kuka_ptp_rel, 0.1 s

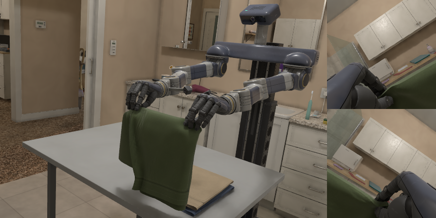R joints 1 84 -81 24 -2 -19 87, 888 -74 1101, 74 9 -67, 68 -2 74, 2, tips 13 36 123, 22 52 126, 8 55 126, -13 47 122, -28 49 109. L joints -12 83 73 20 5 -15 -73, 899 137 1100, 73 -15 -67, -68 3 -74, 1, tips 22 -34 125, 21 -53 126, 6 -49 125, -12 -43 120, -28 -49 109. Torso joints 585. Base. Camera 1619 554 1326, -79 -57 -22, -60 80 9

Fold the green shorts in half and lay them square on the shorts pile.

R: PTP_REL {A1 -0.40, A2 0.01, A3 0.01, A4 -0.82, A5 -0.03, A6 0.41, A7 0.06}
R: GRIP(0.2)
L: PTP_REL {A1 0.48, A2 0.10, A3 -0.03, A4 -0.97, A5 0.08, A6 0.46, A7 -0.10}
L: GRIP(0.0)
SET_base({forward -0.7, left 0.0, turn_left -0.01})
